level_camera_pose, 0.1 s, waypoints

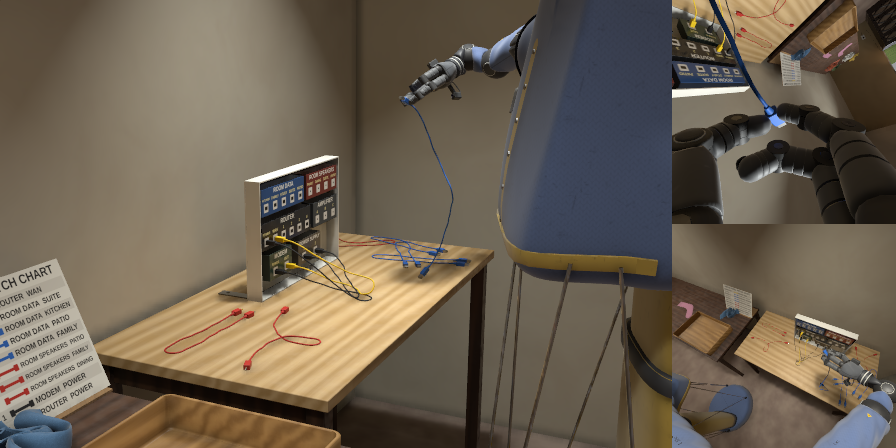R 206 197 2348, -70 38 -60, 40 -49 -78, 0, tips 0 -26 165, 15 1 171, -15 -25 119. Base. Camera 1573, 0 23 97, 100 0 0
R552549837430538440540451422000t500500500i500500500m500500500 B500500500

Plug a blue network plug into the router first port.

R546564827429542443535452420000t500515493i500479487 B500501500
